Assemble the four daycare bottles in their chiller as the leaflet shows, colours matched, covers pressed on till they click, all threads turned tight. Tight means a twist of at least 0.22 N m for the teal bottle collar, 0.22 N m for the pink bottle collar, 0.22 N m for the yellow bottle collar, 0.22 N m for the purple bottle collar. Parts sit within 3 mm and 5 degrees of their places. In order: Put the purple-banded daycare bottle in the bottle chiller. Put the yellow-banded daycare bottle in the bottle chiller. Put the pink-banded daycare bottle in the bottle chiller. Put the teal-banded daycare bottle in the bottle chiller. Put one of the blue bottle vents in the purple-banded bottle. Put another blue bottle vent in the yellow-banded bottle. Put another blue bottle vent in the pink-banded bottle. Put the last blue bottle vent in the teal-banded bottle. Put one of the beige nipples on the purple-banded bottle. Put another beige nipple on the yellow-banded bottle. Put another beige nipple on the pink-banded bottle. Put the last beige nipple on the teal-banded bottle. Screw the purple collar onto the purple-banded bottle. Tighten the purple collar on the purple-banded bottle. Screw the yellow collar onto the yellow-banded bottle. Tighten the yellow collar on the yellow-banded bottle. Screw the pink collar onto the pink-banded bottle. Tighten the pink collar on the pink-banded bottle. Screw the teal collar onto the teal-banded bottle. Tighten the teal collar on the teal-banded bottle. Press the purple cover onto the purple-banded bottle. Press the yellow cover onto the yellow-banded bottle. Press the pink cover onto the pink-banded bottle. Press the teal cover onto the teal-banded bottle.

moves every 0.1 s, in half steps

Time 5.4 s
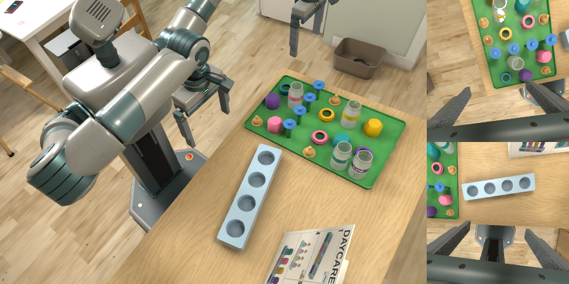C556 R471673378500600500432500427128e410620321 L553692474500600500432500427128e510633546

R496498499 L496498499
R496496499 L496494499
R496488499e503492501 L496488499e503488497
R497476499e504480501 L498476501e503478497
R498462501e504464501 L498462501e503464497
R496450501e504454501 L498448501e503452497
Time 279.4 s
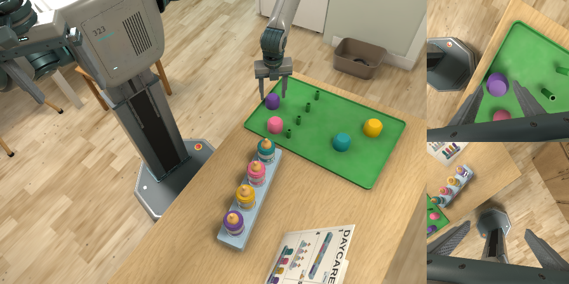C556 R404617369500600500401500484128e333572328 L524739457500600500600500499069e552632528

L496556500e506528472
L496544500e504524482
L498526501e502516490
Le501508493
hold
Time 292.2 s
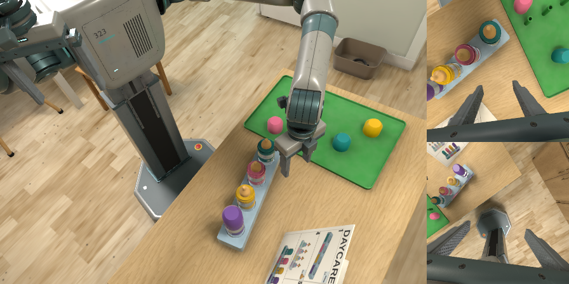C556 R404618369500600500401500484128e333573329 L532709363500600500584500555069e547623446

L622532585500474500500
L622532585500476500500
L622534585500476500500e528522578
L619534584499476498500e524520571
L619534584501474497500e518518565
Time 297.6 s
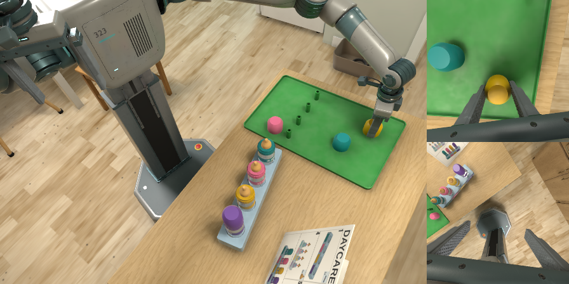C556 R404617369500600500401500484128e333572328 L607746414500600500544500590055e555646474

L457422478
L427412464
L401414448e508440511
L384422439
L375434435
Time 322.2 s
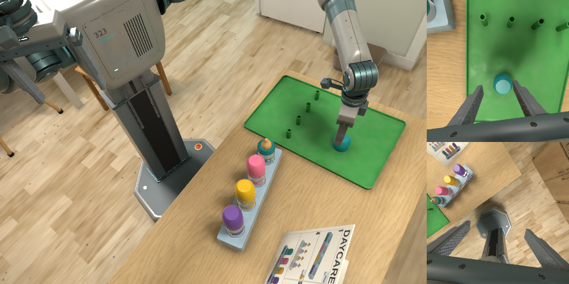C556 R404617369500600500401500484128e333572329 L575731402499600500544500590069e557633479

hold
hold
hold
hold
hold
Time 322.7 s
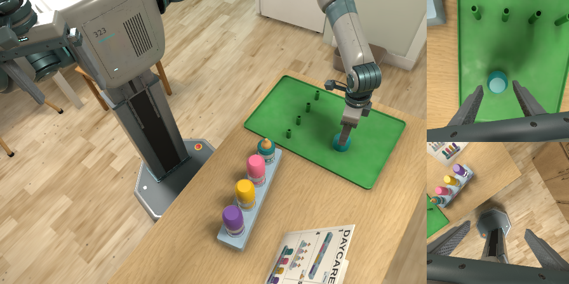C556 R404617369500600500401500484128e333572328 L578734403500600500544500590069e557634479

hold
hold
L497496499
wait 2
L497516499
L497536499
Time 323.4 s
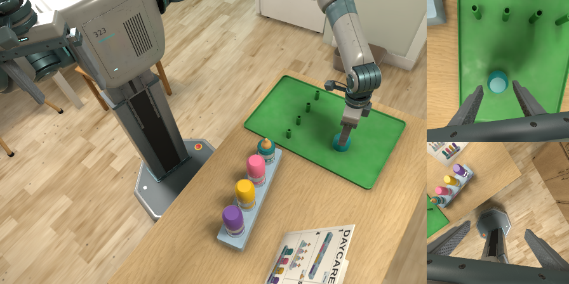C556 R404617369500600500401500484128e333572328 L578735402500600500544500590069e557634479

L496556502
L498562501
L498556501
L498544501
L498526501
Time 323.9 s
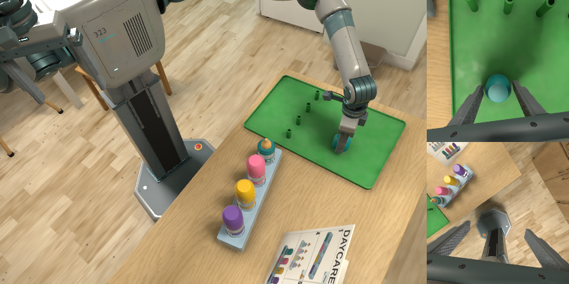C556 R404617369500600500401500484128e333572328 L578746402500600501544500590069e556641476

hold
hold
L498498501500500500497
L498498501500500500496
hold
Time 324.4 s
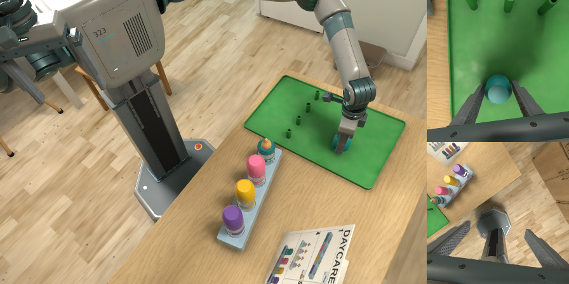C556 R404617369500600500401500484128e333572328 L578747402500600500544500590065e556642476

L496498502500500500497
hold
L497498504500500500497
L499496503
L499496503500500500497
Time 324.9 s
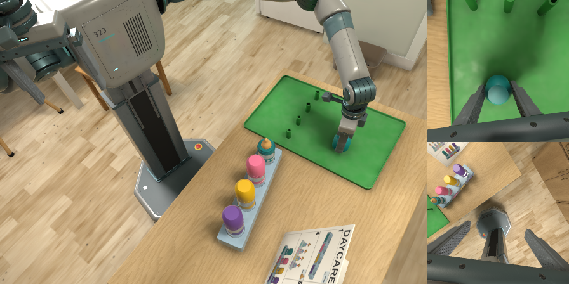C556 R404617369500600500401500484128e333572328 L578747402500600500544500590056e556642476

hold
L498498501500500500497
hold
hold
hold
hold
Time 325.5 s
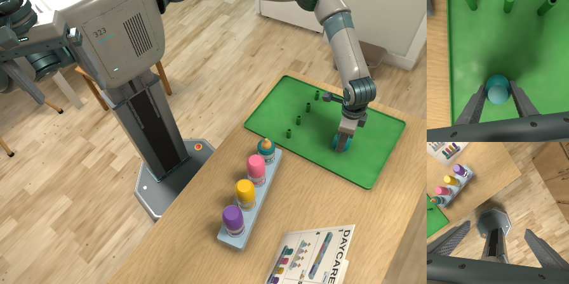C556 R404617369500600500401500484128e333572328 L578747402500600501544500590055e556642476

L491474500
L480446497e505466504
L455416492
L427400486
L399398485
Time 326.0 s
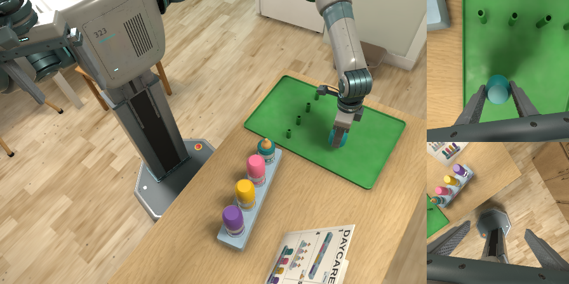C556 R404617369500600500401500484128e333572328 L571735401500600500544500590055e557635478

L385402479500500500500
Re502502499 L376408479e500450491
L371414478e498454483
L366418478e495456469
L364420479e493456465
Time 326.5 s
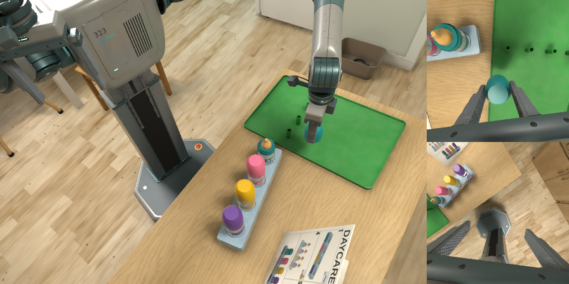C556 R404617369500600500401500484128e333572329 L547718396501600500544500590055e557626478

L364424477
L362428478
L361434476
L361442476
L381466479e482476435
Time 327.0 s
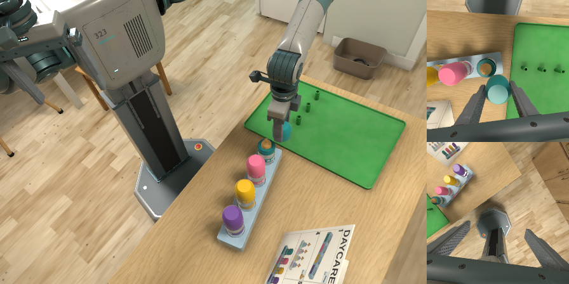C556 R404617369500600500401500484128e333573329 L520705391501600500544500590055e555618468

L407490486
L442504492
hold
hold
hold
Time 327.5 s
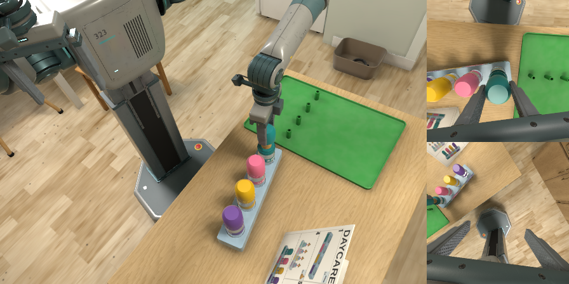C556 R404617369500600500401500484128e333573329 L511705390500600500544500590055e552616461

hold
hold
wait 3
L500500504
hold
hold
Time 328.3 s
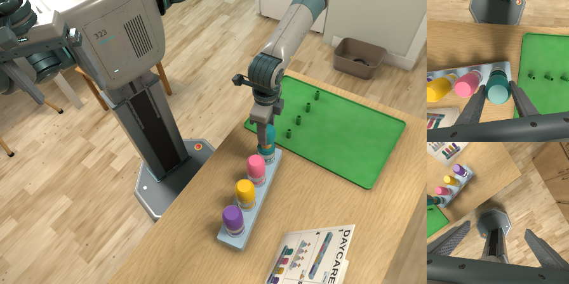C556 R404617369500600500401500484128e333573329 L511705390500600500544500590055e553617461

L499498503
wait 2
L498514501
L498532501
L497546504
L499548503
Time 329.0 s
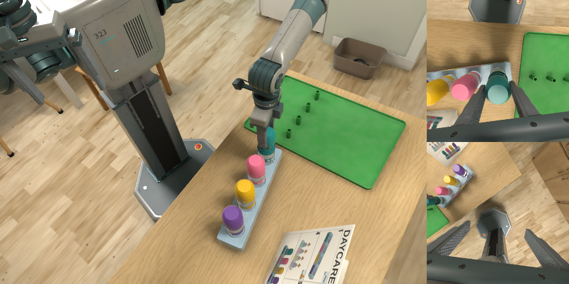C556 R404617369500600500401500484128e333573329 L511710390500600500544500590055e553619460

L499538503
L499526503
L498516501
L496512502
L498512501
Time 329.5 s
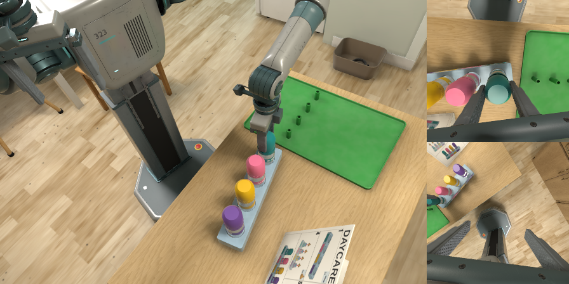C556 R404617369500600500401500484128e333573329 L511715390500600500544500590055e553623460

L499510503497500499496
L501508502498500501509
hold
L499500503500500500500
hold
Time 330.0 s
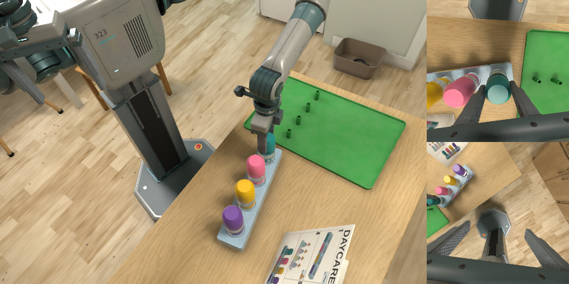C556 R404617369500600500401500484128e333573329 L511716390500600500544500590056e553624460

hold
hold
hold
hold
L499498503500500500490
hold
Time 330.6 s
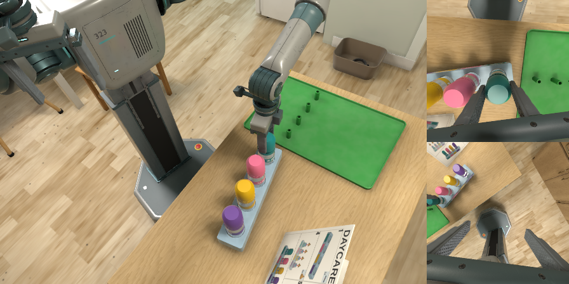C556 R404617369500600500401500484128e333573329 L511716390500600500544500590056e553624460

L499500503
L498502501
L498512501
L498520501
L499526503
L499532503
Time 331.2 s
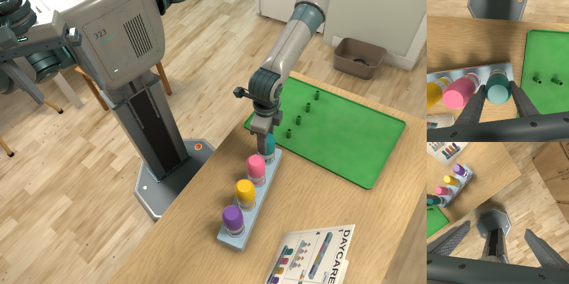C556 R404617369500600500401500484128e333573329 L511717390500600500544500590055e553624459

L499534503
hold
hold
hold
L499520503
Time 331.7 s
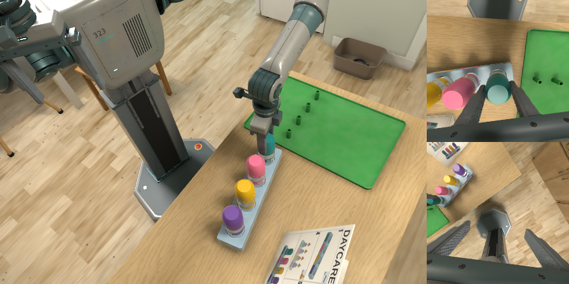C556 R404617369500600500401500484128e333573329 L511718390501600500544500590055e553625459

L500508504e500498500
L500496504
L497486504
L497484504
hold
